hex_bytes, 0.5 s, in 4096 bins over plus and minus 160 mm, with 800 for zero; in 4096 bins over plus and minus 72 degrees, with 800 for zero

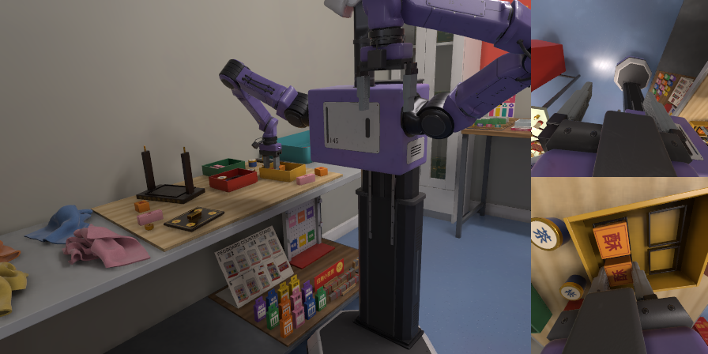R -5 459 1697, 0 100 0, 80 0 -60, 42. L 251 100 831, 0 100 0, -69 0 72, 94. Base. Camera 510, -2 28 96, 100 8 0

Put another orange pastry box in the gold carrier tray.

800800800800800800652800800800800800800000800800800
